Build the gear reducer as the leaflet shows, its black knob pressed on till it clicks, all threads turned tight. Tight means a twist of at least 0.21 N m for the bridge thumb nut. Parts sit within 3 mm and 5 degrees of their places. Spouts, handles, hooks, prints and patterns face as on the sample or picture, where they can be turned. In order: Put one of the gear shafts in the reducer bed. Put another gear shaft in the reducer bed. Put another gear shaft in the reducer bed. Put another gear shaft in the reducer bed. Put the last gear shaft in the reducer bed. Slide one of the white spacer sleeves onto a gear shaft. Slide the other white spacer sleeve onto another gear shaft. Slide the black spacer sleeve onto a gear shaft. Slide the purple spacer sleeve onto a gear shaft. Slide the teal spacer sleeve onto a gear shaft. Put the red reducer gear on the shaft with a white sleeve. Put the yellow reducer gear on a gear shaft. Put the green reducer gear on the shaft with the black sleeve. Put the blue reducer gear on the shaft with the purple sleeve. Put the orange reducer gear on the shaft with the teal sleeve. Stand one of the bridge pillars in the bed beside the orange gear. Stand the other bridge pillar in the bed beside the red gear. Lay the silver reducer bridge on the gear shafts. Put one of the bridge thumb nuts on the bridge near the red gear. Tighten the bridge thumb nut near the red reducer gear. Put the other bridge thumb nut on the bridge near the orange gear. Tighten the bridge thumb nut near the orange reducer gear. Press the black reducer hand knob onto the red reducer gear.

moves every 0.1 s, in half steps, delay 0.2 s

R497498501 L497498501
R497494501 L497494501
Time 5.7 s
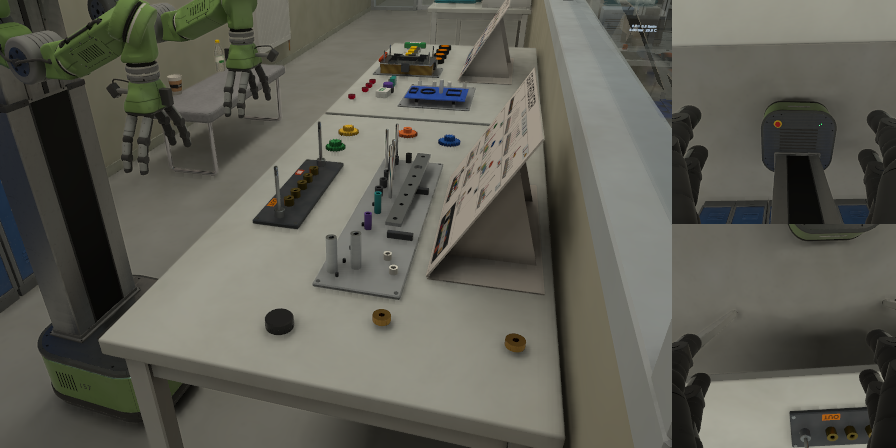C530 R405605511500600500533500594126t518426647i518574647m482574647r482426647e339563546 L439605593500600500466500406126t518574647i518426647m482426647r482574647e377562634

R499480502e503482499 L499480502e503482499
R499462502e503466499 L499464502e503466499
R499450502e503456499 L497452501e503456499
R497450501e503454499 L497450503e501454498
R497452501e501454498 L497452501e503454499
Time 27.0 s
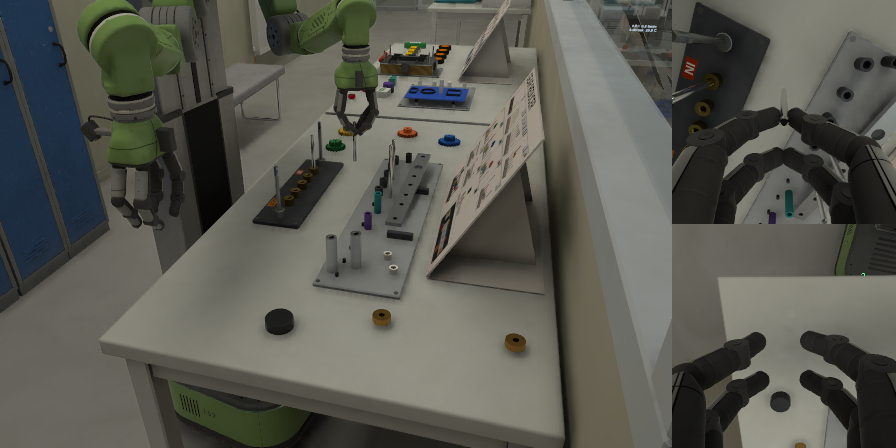C530 R427597432500600500527500596026t518479647i518521647m482521647r482479647e422547508 L505607548500600501599500516003t518509647i518490647m482494645r482506645e466566611

L458494485499470502500
L464494488499474502500
L464496488499474502500
L457498484500470500500
L450500484500466500500
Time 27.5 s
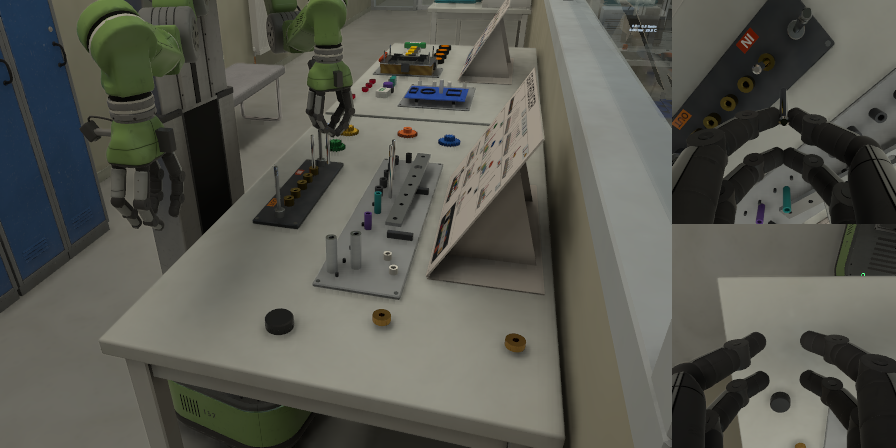C530 R427598432500600500527500596026t518479647i518521647m482521647r482479647e421547508 L490605543500600500587500549003t518509647i518490647m482494645r482506645e466566611

L464504488499474502500
L478506494499486502500
L490506498500494500500
L497506501500498500500
L499504502
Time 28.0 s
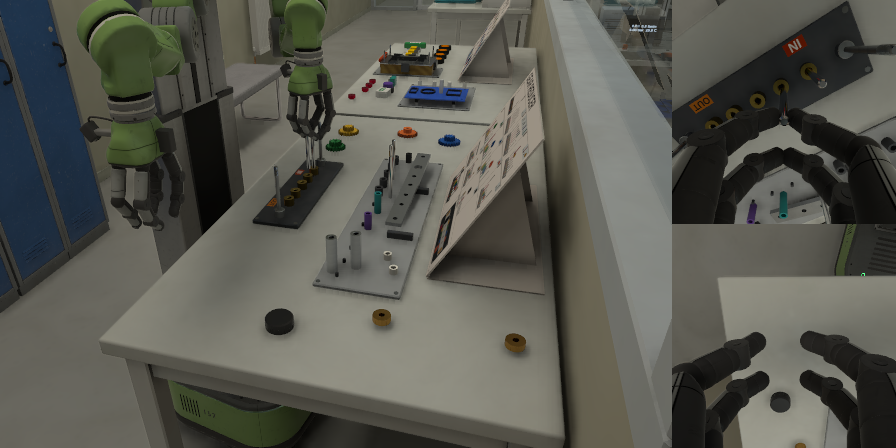C530 R427598432500600500527500596026t518479647i518521647m482521647r482479647e421547508 L481606539500600500574500567003t518509647i518490647m482494645r482506645e466568610

hold
hold
L501506503
L501512503499498502500
L501514503
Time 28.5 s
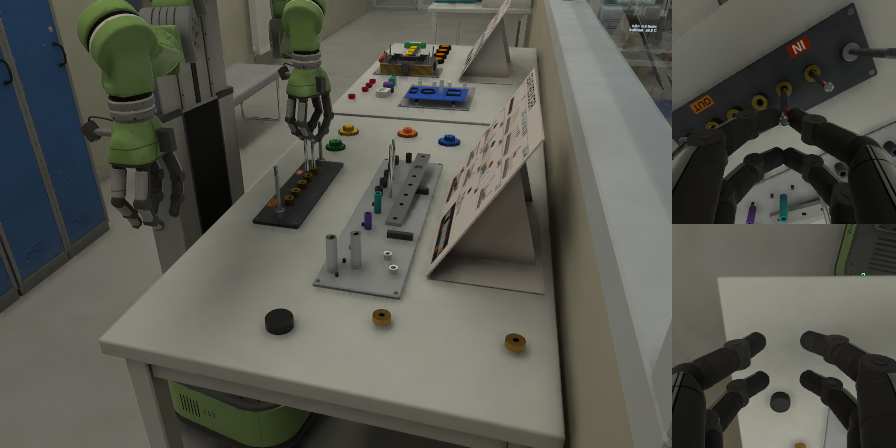C530 R427598432500600500527500596026t518479647i518521647m482521647r482479647e421547508 L481607539500600500574500567003t518509647i518490647m482494645r482506645e466569610

Re500502500 L501514503500500500500e499496502
L499514502
L499514502
L499516502
L499512502
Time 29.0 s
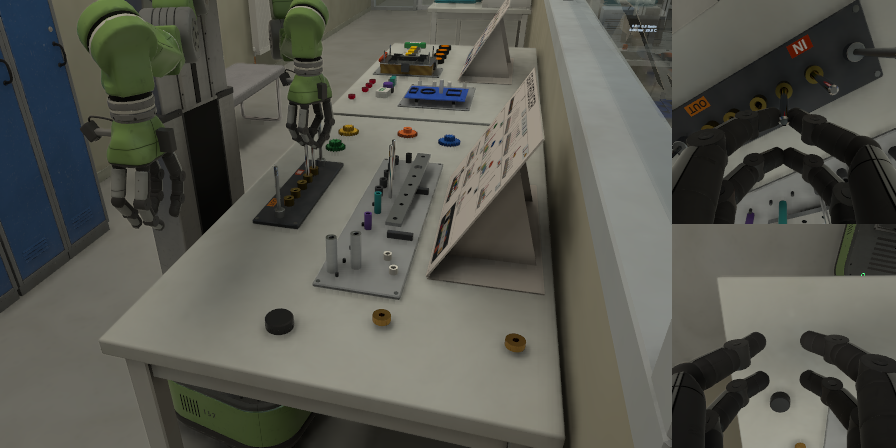C530 R427598432500600500527500596026t518479647i518521647m482521647r482479647e421548508 L481611538499600501573500568003t518509647i518490647m482494645r482506645e466570611

L498506504
hold
hold
Lt500492496i500511495m500508496r500492496
L501498503t500497499i500504499m500503499r500497499
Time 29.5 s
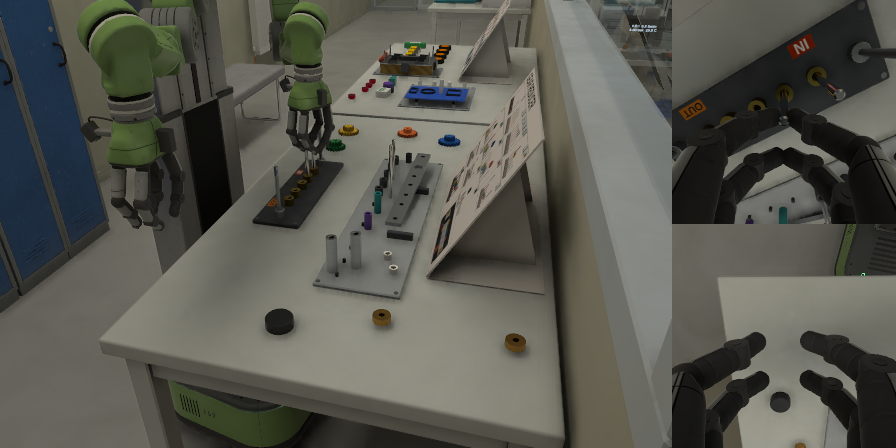C530 R427598432500600500527500596026t518479647i518521647m482521647r482479647e421548508 L481614539499600500574500568003t518509647i518490647m482494646r482506646e466571611

Lt500501500i500499500m500499500r500501500
Lt500501500i500499500m500499500r500501500
Lt500502500i500499500m500498500r500502500
L499496502t500502500i500498500m500498500r500502500
L499484502t500506499i500495499m500494500r500506500
L501468503500498500500t500507499i500494499m500491500r500509500
L509454504500492500500m500492501r500508501
L520446505500484500500
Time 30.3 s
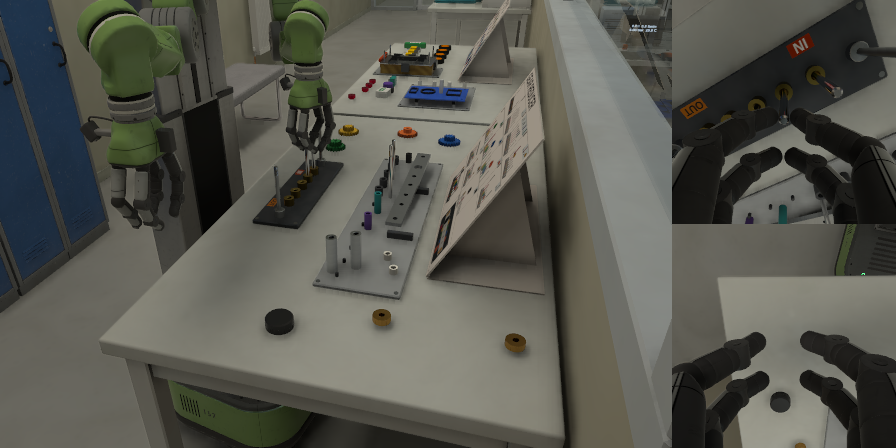C530 R427598432500600500527500596026t518479647i518521647m482521647r482479647e421548508 L481611538499600500573500568013t518514647i518486647m482489646r482511646e466569610

L534456507500476500500
L542474508500470500500
L545488507500468500500m500499500r500501500
L543498507501468498500
L541504508501470498500
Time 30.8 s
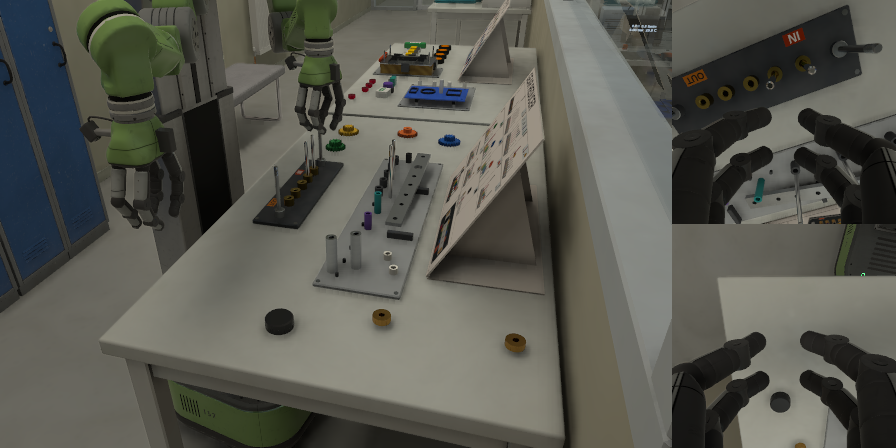C530 R427598432500600500527500596026t518479647i518521647m482521647r482479647e421548508 L488601539499600500560500580020t518518646i518482647m482483647r482517647e467565608

L542506508500470500500
L556508508500460500500
L572510511501448498500
L582512513499440497500
L585512512499438497500
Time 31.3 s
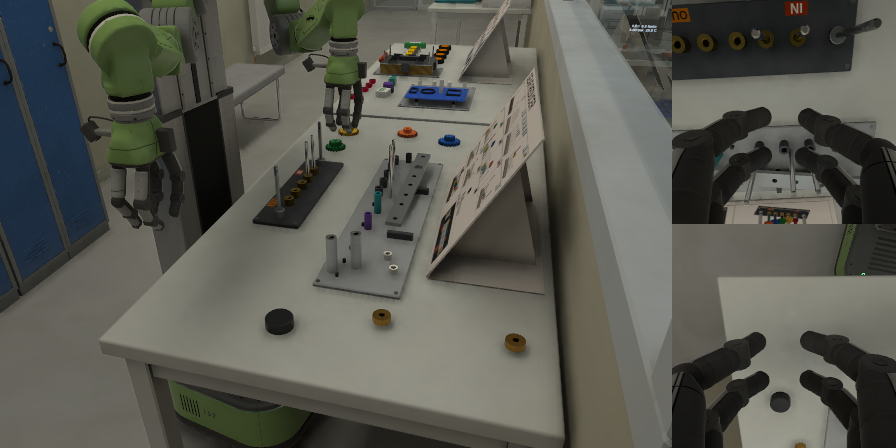C530 R427598432500600500527500596026t518479647i518521647m482521647r482479647e421548508 L501602541499600500532500595021t518518646i518482647m482482647r482518647e469566605

L581512511501442498500
L570510510500448500500
L557508511498458499500
L546506510499466497500
L532502508499476497500
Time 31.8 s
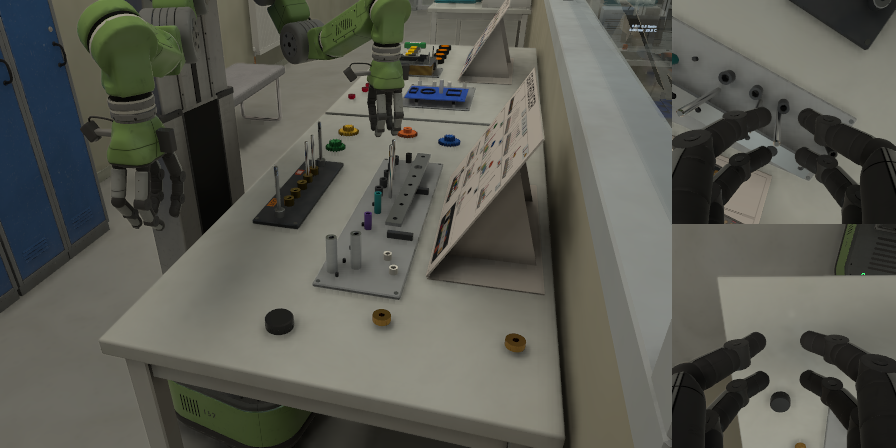C530 R427598432500600500527500596026t518479647i518521647m482521647r482479647e421548508 L525606544499600500473500596021t518518646i518482647m482482647r482518647e479570598

L518500504501486498500
L507500503501494498500
L501500503
hold
hold
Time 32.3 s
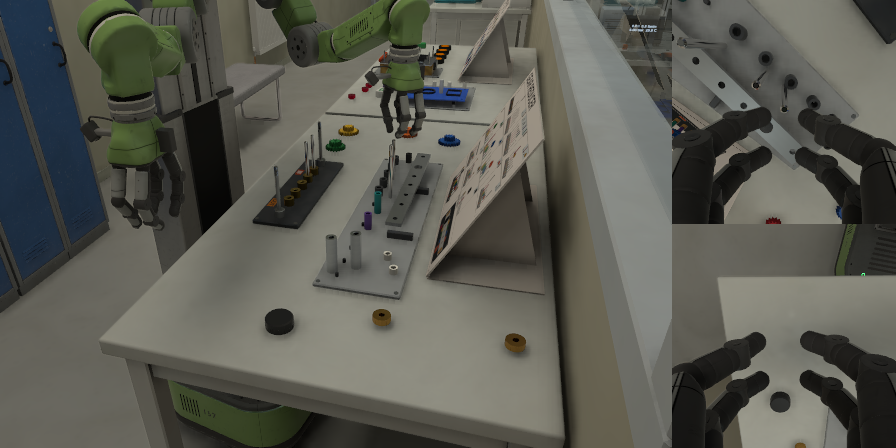C530 R427598432500600500527500596026t518479647i518521647m482521647r482479647e421548508 L531607545500600500458500591021t518518646i518482647m482482647r482518647e481571597

hold
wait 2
L498508504
L497518501t500498500i500503500m500503500r500497500
L497524501t500496500i500505500m500505500r500495500
L499524502m500505500r500495500
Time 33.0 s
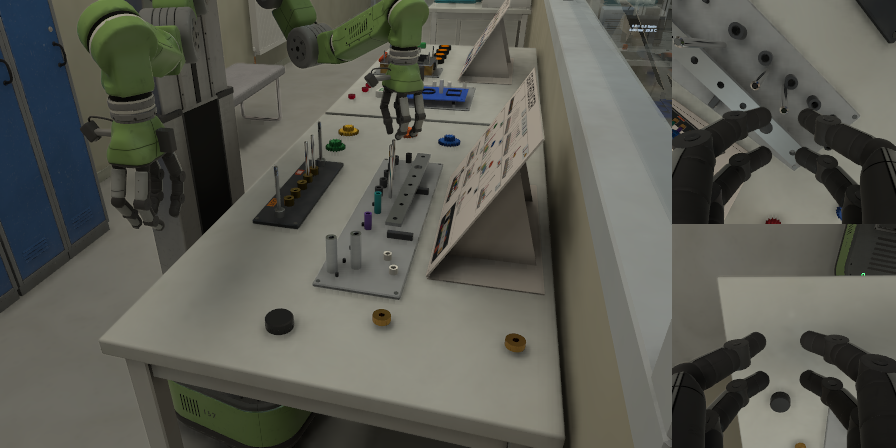C530 R427598432500600500527500596026t518479647i518521647m482521647r482479647e421548508 L531609544500600500458500591020t518518646i518482647m482483647r482517647e481572597

L499520502t500496500i500505500m500505500r500495500
L498514504t500496500i500505500m500505500r500495500
L498508504t500496500i500505500m500505500r500495500
Lt500496501i500505500m500505500r500495500
Lt500501501i500501500m500506500r500494500
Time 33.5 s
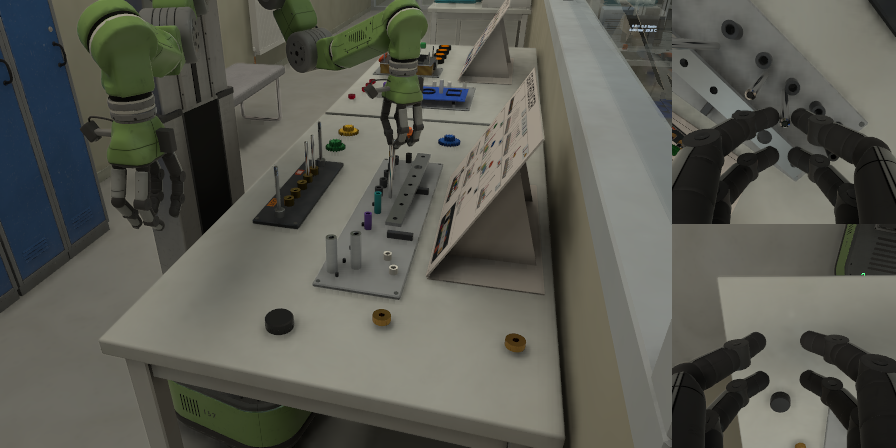C530 R427598432500600500527500596026t518479647i518521647m482521647r482479647e421548508 L531614544500600500458500591007t518512646i518489647m482489647r482511647e480574598

Lt500498499i500504498m500503498r500497498
Lt500494497i500509496m500507496r500493496
Lt500490495i500513494m500511493r500489493
Li500513494m500511494r500489494
Lt500491496i500513494m500511495r500489495
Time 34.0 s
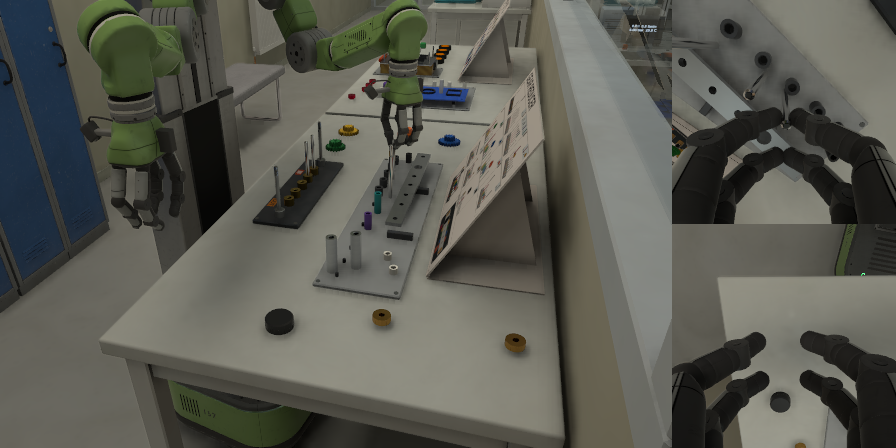C530 R427598432500600500527500596026t518479647i518521647m482521647r482479647e421548508 L531614544500600500458500591004t518511646i518491646m482494645r482506645e480574598

hold
hold
L499480502m500511495
L497460501499502502500
L491442500499504502500
L485434500500510500500
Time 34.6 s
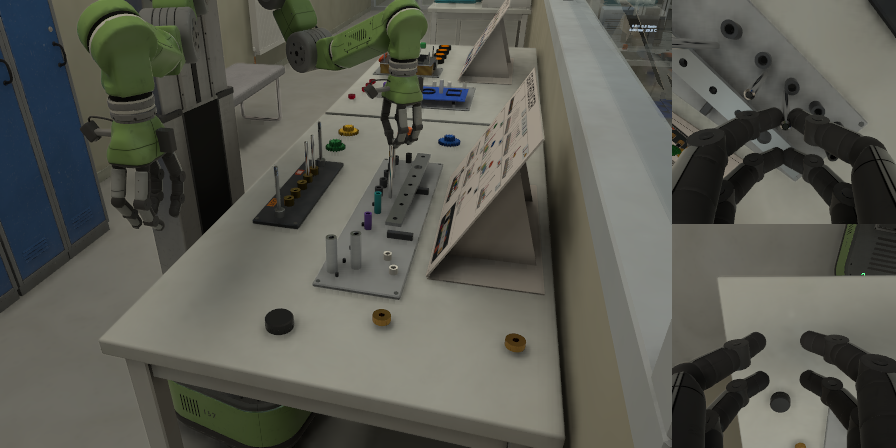C530 R427598432500600500527500596026t518479647i518521647m482521647r482479647e421548508 L531611544500600500459500591003t518510646i518491646m482494645r482506645e481572597

L473440496500518500500
L461456493500526500500
L456476491500530500500
L457492489500532500500
L461502489500528500500
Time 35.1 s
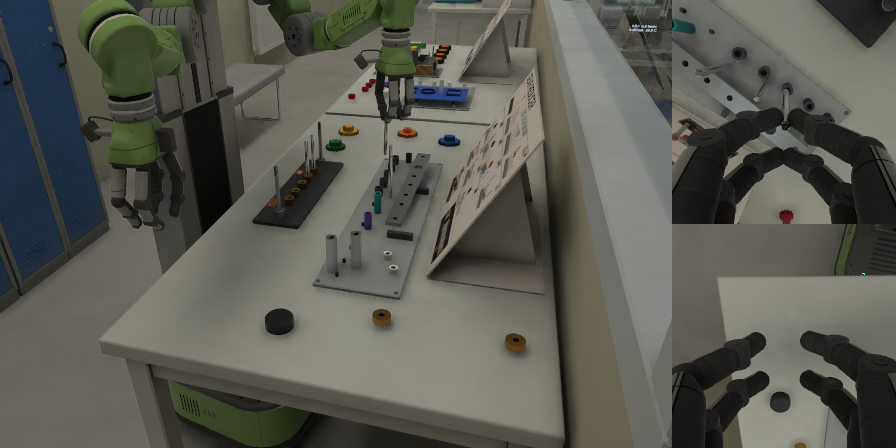C530 R427598432500600500527500596026t518479647i518521647m482521647r482479647e421548508 L525598543500600500471500596003t518510646i518491646m482494645r482506645e479563598

L464506492500526500500
L458510492499530502500
L449512487499536502500
L432514484500548500500
L419518480500556500500
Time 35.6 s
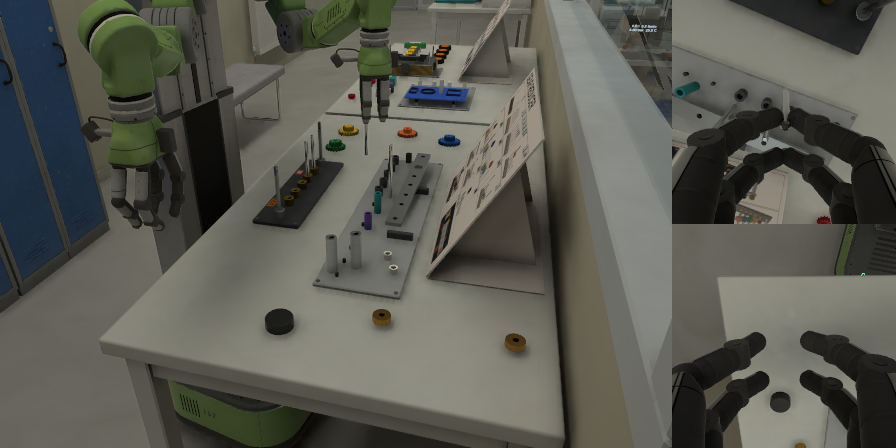C530 R427598432500600500527500596026t518479647i518521647m482521647r482479647e421548508 L513599539500600500503500600003t518510646i518491646m482494645r482506645e473563600

L413520478500560500500
L415520479499560502500
L422518482499556502500
L431516484499550502500
L443512485499540502500
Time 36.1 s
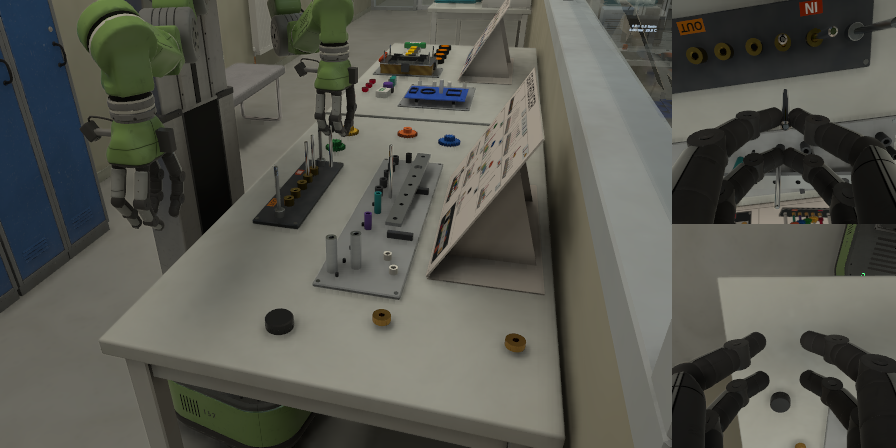C530 R427598432500600500527500596026t518479647i518521647m482521647r482479647e421548508 L493603534500600500549499587003t518510646i518491646m482494645r482506645e469566602

L456510491499532502500
L469506495499522502500
L481502498498512499500
L491500500
L498500504499502502500t500493497i500511496m500509496r500491496
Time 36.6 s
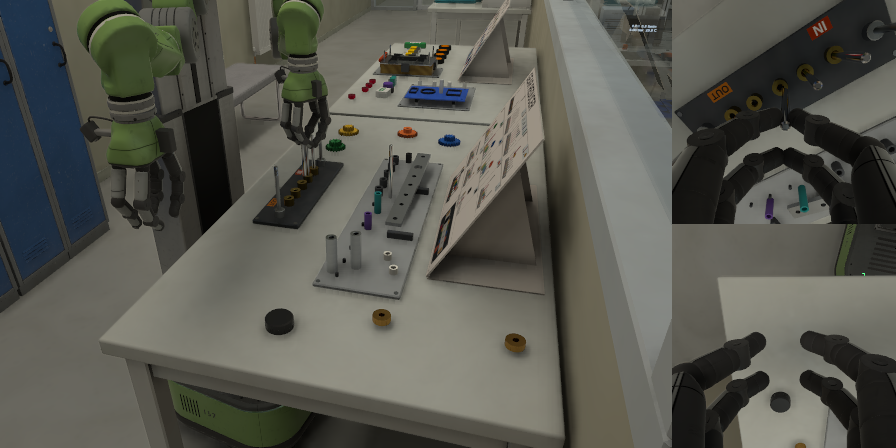C530 R427598432500600500527500596026t518479647i518521647m482521647r482479647e421548508 L478607529500600500577500563003t518510646i518491646m482494645r482506645e467567602

hold
hold
L497504503498498499500
L497510503495498498500
L497514503t500495498i500507497m500505498r500495498
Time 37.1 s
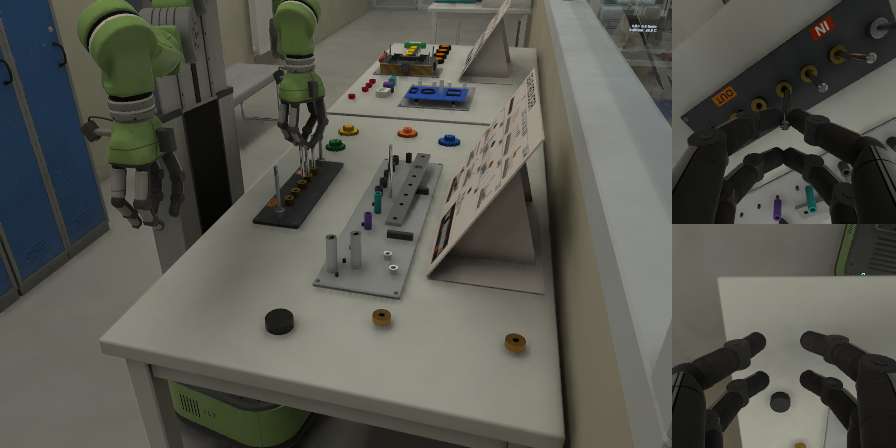C530 R427598432500600500527500596026t518479647i518521647m482521647r482479647e421548508 L478607529500600500578500562003t518510646i518491647m482494645r482506645e467567602

L498514504t500496499i500506498m500504499r500496499
L501514503
L501514503
L499514502
L498514504
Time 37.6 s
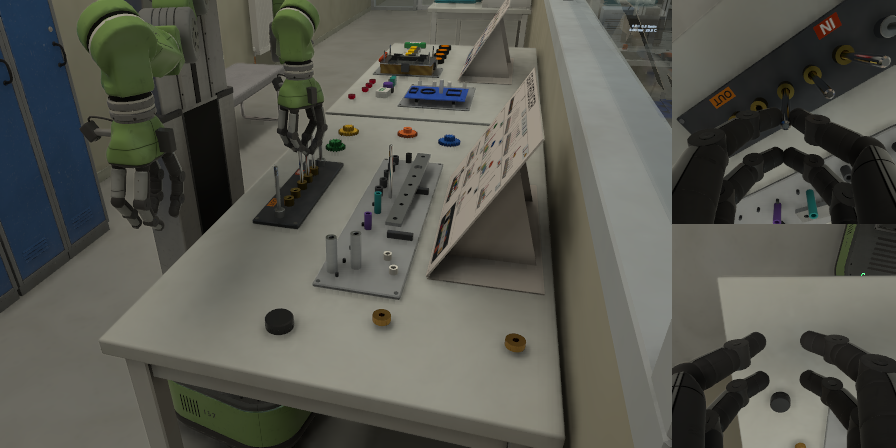C530 R427598432500600500527500596026t518479647i518521647m482521647r482479647e421548508 L477611529501600498578501563004t518511647i518491647m482494646r482506646e466570604

hold
hold
L501500503
hold
hold
hold
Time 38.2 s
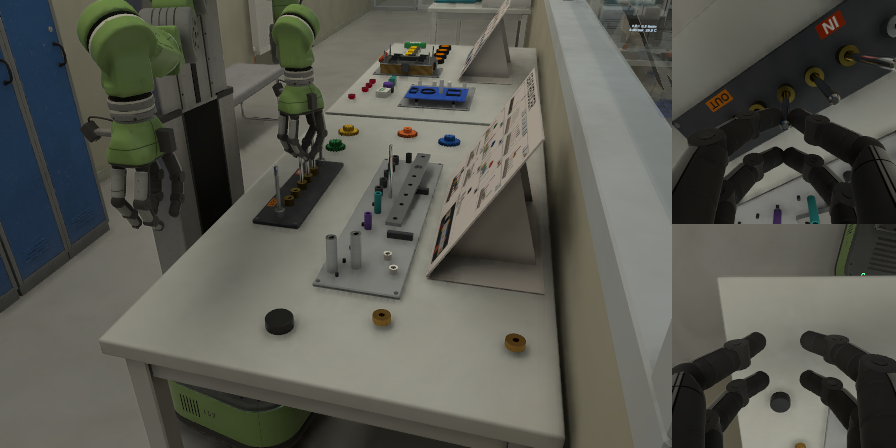C530 R427598432500600500527500596026t518479647i518521647m482521647r482479647e421548508 L477613529501600498578501563004t518511647i518491647m482494646r482506646e466571605

Lt500498499i500503499m500502499r500498499
L499498502t499500500i500501500m500501500r500499500
Lt500501500i500499500m500499500r500501500
Lt500502500i500498500m500498500r500502500
Lt500502500i500497500m500497500r500503500
L498496504t500503500i500497500m500497500r500503500
L500480504t500506500i500493500m500491500r500509500
L503464503500502500500t500504499
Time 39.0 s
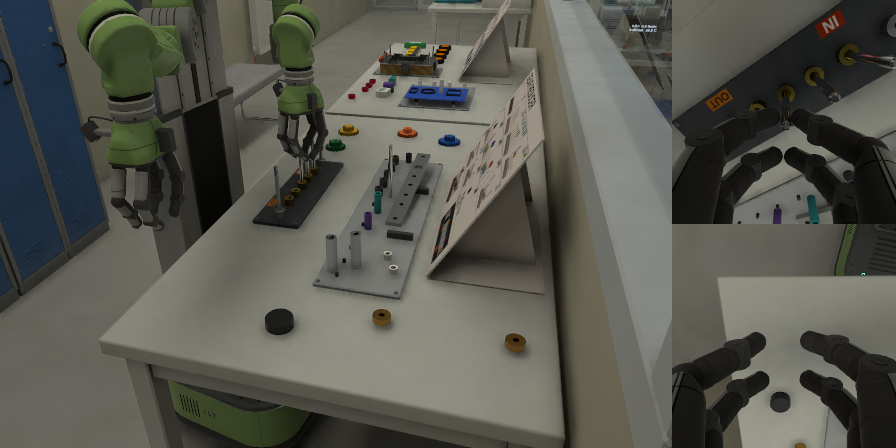C530 R427598432500600500527500596026t518479647i518521647m482521647r482479647e421548508 L477613529501600498578501563010t518514647i518488647m482491646r482509646e466571604

L512452503500506500500i500495499r500507500
L523446502500510500500t500501500
L536458503502516501500m500498500
L545476503502522501500
Re500502500 L544492505500520500500e506478496
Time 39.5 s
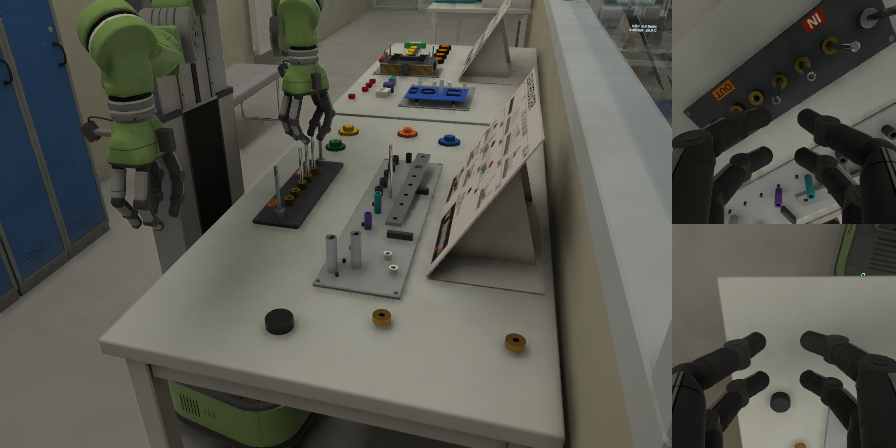C530 R427598432500600500527500596026t518479647i518521647m482521647r482479647e421548508 L482601529500600498583501556021t518518646i518482646m482483646r482518646e467565602

L540500503501518498500
L545506503501522498500
L553510504501526498500
L571510504500534500500
L588514505501542498500
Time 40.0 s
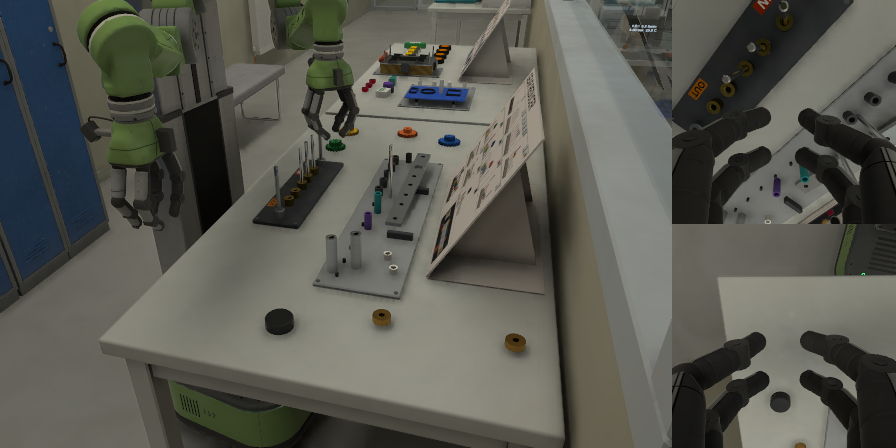C530 R427598432500600500527500596026t518479647i518521647m482521647r482479647e422548508 L495602530500600499593501537021t518519647i518481646m482482646r482518646e470561600

L591514504501542498500
L584512503501540498500
L573510505501534498500
L557510504499528497500
L538506504499518497500
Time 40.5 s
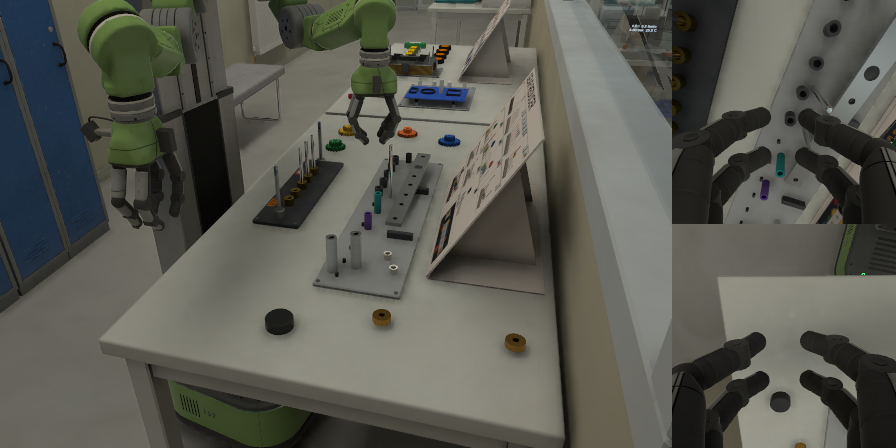C530 R427598432500600500527500596026t518479647i518521647m482521647r482479647e421548508 L518606530499600500600501501021t518518647i518481646m482482646r482518646e478559594

L523502504499510497500
L510500502500506500500
L503498503500502500500
L499498502
hold
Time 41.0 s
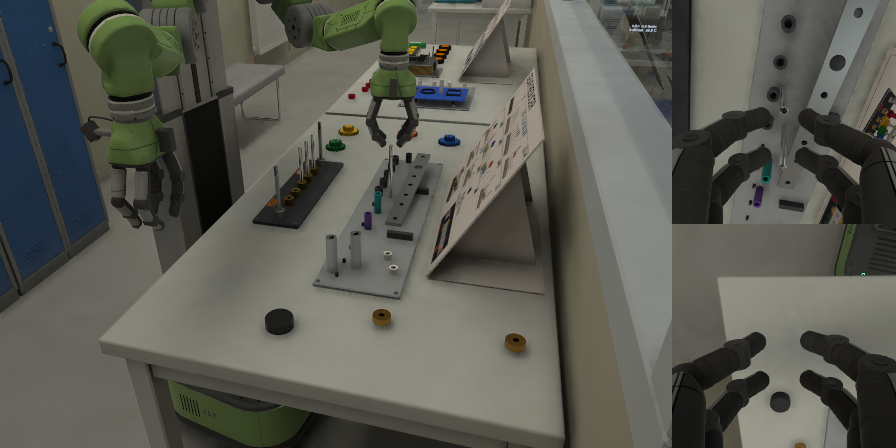C530 R427598432500600500527500596026t518479647i518521647m482521647r482479647e421548508 L525607530499600500600501490021t518518647i518481646m482482646r482518646e480558592

hold
hold
L498508504
L499518502t500497500i500502500m500502500r500498500
L499524502t500495500i500504500m500504500r500496500
L499524502t500495500i500504500r500496500
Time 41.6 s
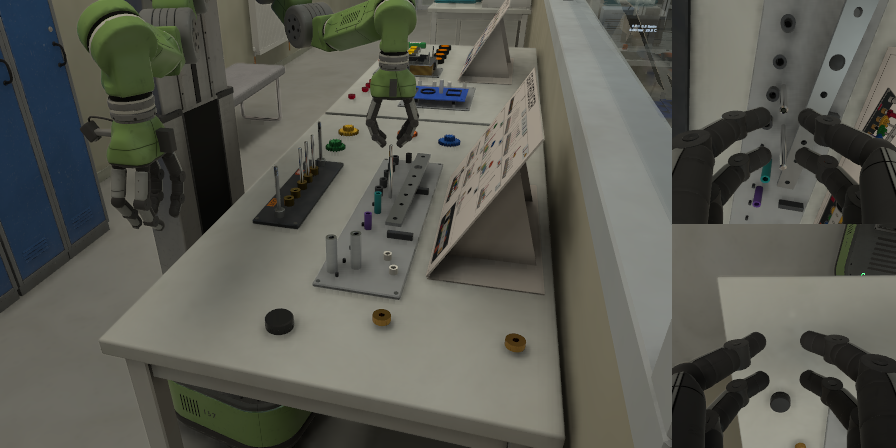C530 R427598432500600500527500596026t518479647i518521647m482521647r482479647e421548508 L524608530500600500600500491021t518518647i518481646m482482646r482518646e480559592

L498520504t500495500i500504500m500504500r500496500
L498516504t500495500i500504500m500504500r500496500
Lt500495500i500504500m500504500r500496500
Lt500495500i500504500m500504500r500496500
Lt500499500i500500501m500504500r500495500
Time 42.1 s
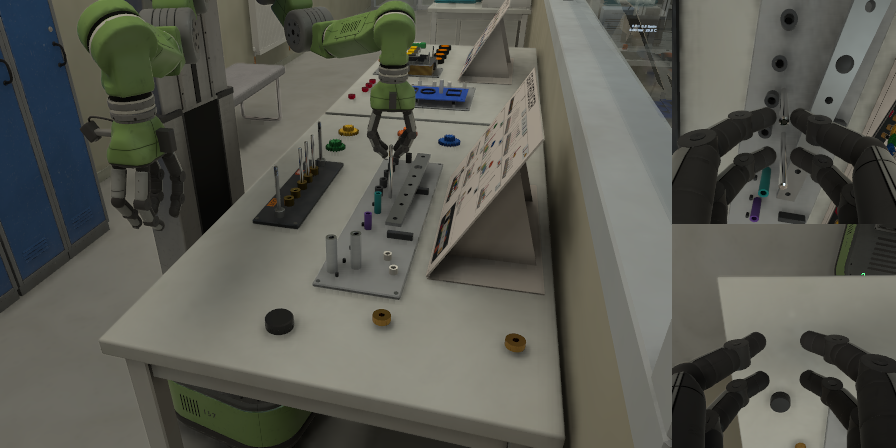C530 R427598432500600500527500596026t518479647i518521647m482521647r482479647e421548508 L524614530500600500600500491009t518511647i518486646m482487646r482513646e480561592

Lm500504500
Li500500499m500505500r500495500
Lm500505500r500496500
Lt500496499i500506498m500503499r500497499
Lt500493497i500511496m500507496r500492496
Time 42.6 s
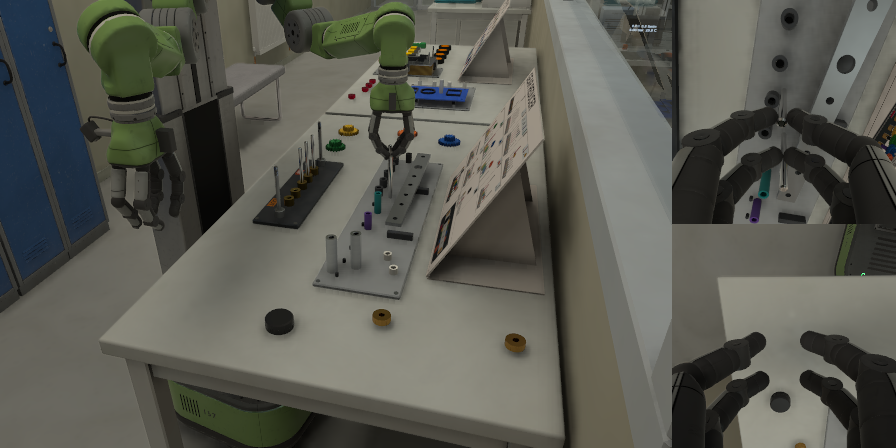C530 R427598432500600500527500596026t518479647i518521647m482521647r482479647e421548508 L524614530500600500600500491007t518509647i518487647m482492647r482507647e480561593

Lt500490495i500516494m500512493r500487493
Lr500488494
L499496502
L499478502t500490496
L499458502
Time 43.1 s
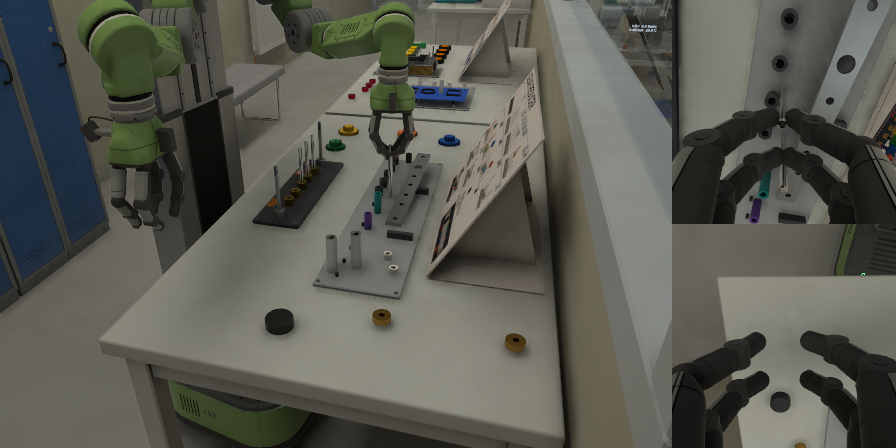C530 R427598432500600500527500596026t518479647i518521647m482521647r482479647e421548508 L524614530500600500600500491003t518508646i518489646m482494646r482505646e480561593

L495442502
L487438500
L467456496
L447482491
L441496489
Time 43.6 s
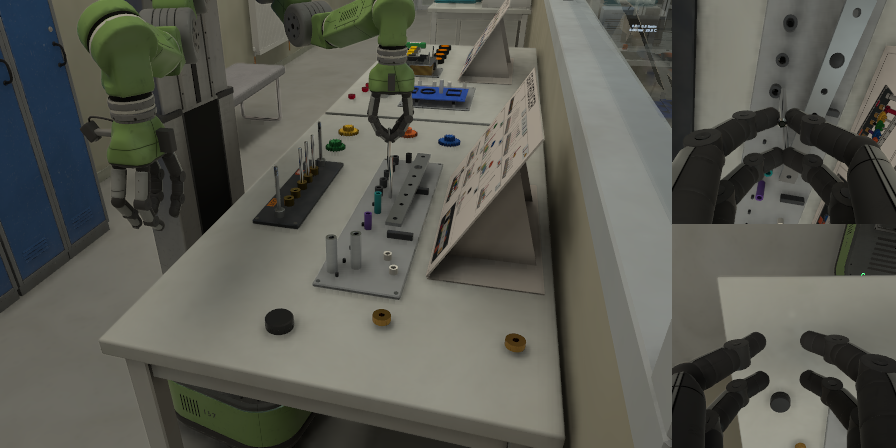C530 R427598432500600500527500596026t518479647i518521647m482521647r482479647e421548508 L522601530500600500600500491003t518508647i518489646m482494646r482505646e479556592

L443504489500500500500
L443508489
L437510489
L422512484
L405514481
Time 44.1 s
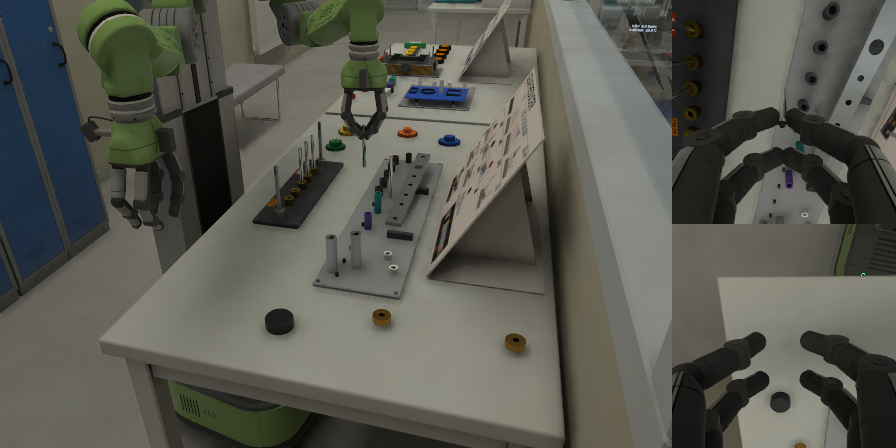C530 R427598432500600500527500596026t518479647i518521647m482521647r482479647e421548508 L508601526501600500600499491003t518508647i518489646m482494646r482505646e475558594

L399514480
L401514481
L413512482
L430510485
L451506491
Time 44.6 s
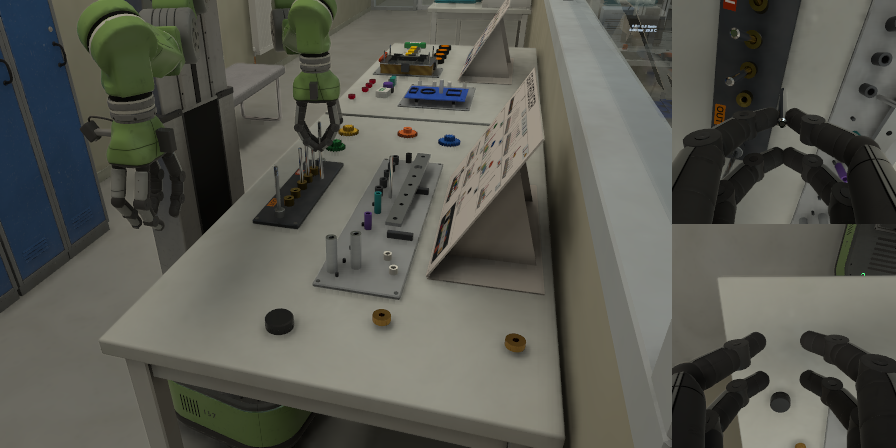C530 R427598432500600500527500596026t518479647i518521647m482521647r482479647e422548508 L481606520501600500600499491003t518508647i518489646m482494646r482505646e468562594

L470502497
L487500500
hold
hold
hold
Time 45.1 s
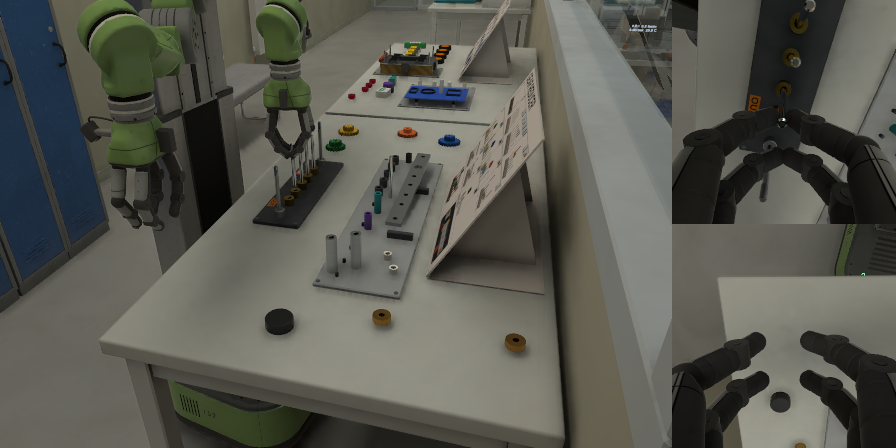C530 R427598432500600500527500596026t518479647i518521647m482521647r482479647e422548508 L471607518500600500600500491003t518508647i518489646m482494646r482505646e466563593

L502504501499500502500
L502510501
L502514501
L501514503
L500514504
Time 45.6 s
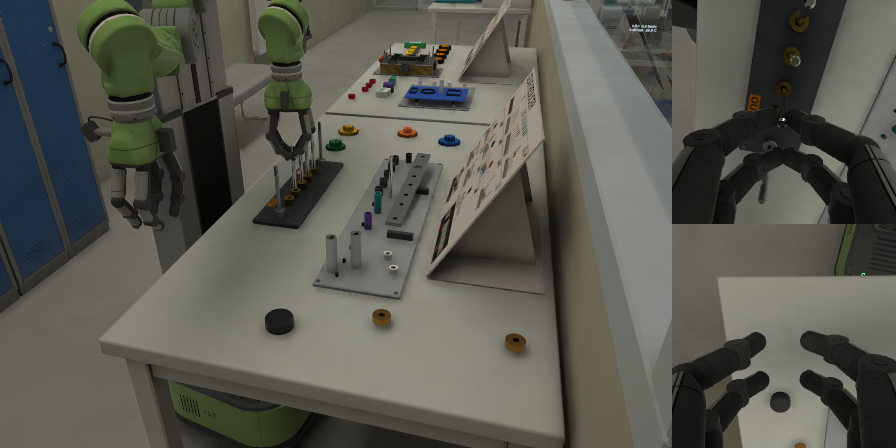C530 R427598432500600500527500596026t518479647i518521647m482521647r482479647e422548508 L472609518499600500600501491003t518508647i518489646m482494646r482505646e467564593

L498514504
L499514502
L499512502
L499506502
hold
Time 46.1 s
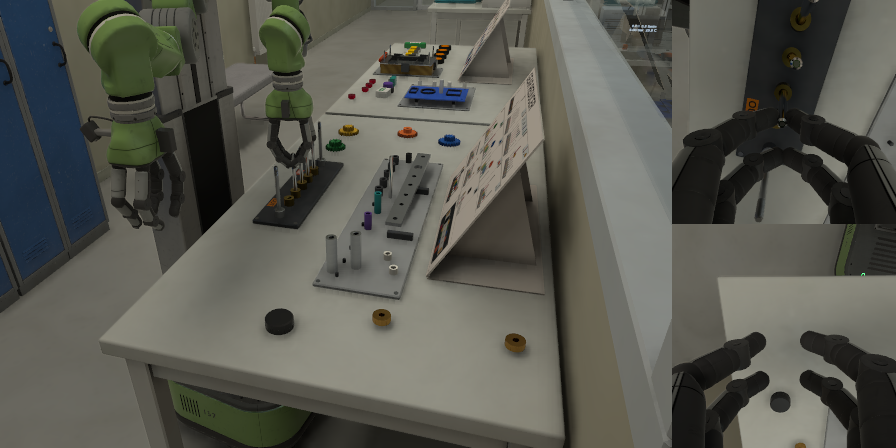C530 R427598432500600500527500596026t518479647i518521647m482521647r482479647e422548508 L472613518499600500600501491003t518508647i518489646m482494646r482505646e467565593

hold
Lt500493497i500511496m500508496r500491496
L498498504t500498499i500504499m500503499r500497499
Lt500501500i500499500m500499500r500501500
Lt500501500i500499500m500499500
Lt500502500i500498500m500498500r500502500
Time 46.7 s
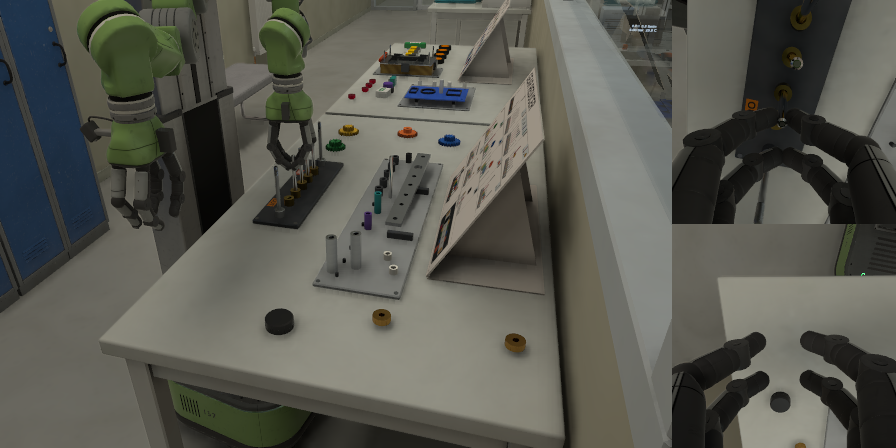C530 R427598432500600500527500596026t518479647i518521647m482521647r482479647e422548508 L472613518499600500600501491006t518509647i518487647m482492646r482507646e467565593

L499496502t500502500i500498500m500498500r500502500
L501480503t500506500i500495500m500494500r500507500
L501462503t500508500i500493500m500492500r500510500
L508442502500502500500i500496499m500492500
L517430501i500499500
L532442502500504500500
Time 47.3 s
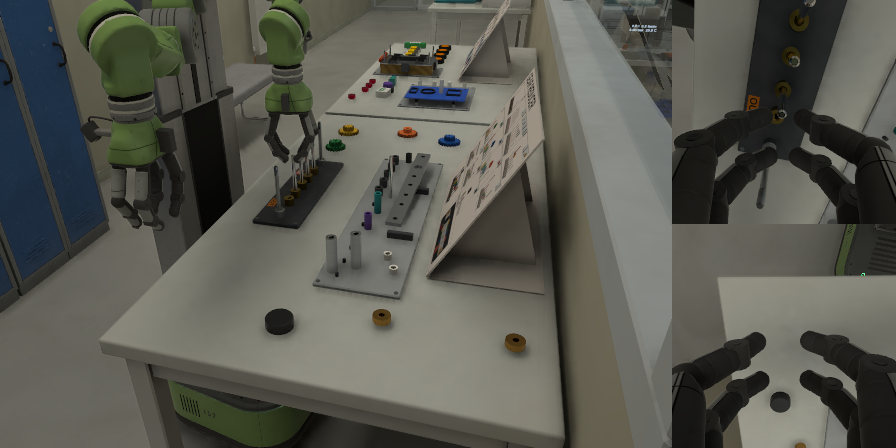C530 R427598432500600500527500596026t518479647i518521647m482521647r482479647e422548508 L473605518499600499599501490020t518517647i518481647m482485646r482515646e467562592

L545462498500506500500
L549484498502506501500
L551498499501506498500
L555508499501506498500
L564514499500508500500
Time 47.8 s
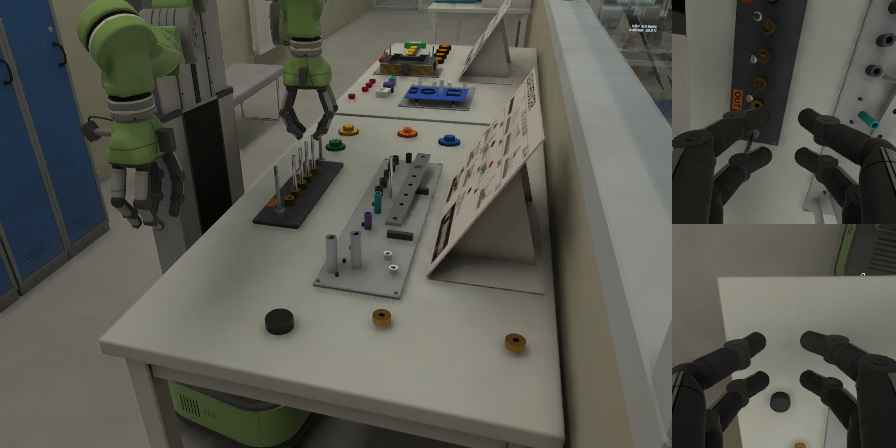C530 R427598432500600500527500596026t518479647i518521647m482521647r482479647e421548508 L484597517499600500599501485021t518518647i518482647m482482646r482518646e470557589

L579520496498510499500
L592524496499510497500
L594522497499510497500
L589522497499510497500
L576520497499510497500
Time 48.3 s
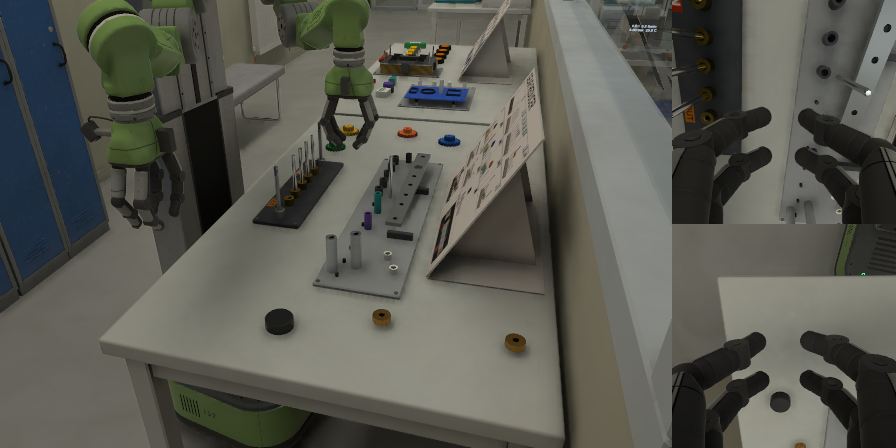C530 R427598432500600500527500596026t518479647i518521647m482521647r482479647e421548508 L504602516499600500597501478021t518518647i518482647m482482646r482518646e476557586

L560514499499508497500
L541508501
L526504501498502499500
hold
hold
